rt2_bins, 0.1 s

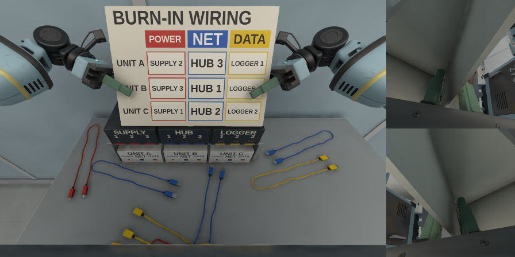R 540 -167 279, -27 84 -48, 87 0 -50, 25. L 544 178 283, -27 -84 -46, -87 0 50, 24. Base. Head 0 48. Camera 165 0 546, 67 0 -74, 0 -100 0

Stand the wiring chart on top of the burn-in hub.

0 128 128 128 128 128 128 153 128 128 128 128 128 128 152 128 128 128 128 128
